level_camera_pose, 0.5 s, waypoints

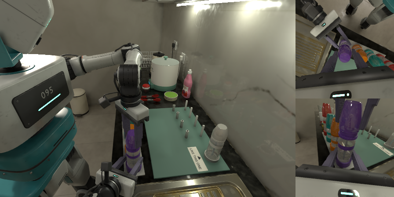R -45 532 404, 32 36 88, 94 0 -34, 53. L -46 420 403, 1 100 0, -66 0 75, 57. Base. Camera 589, 1 51 86, 100 -3 0
R489633351532536588594500466053 L488605351501600500434500575057 B500500500

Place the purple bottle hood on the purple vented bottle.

R489633351532536588594500466044 L488606351500600500420500560066
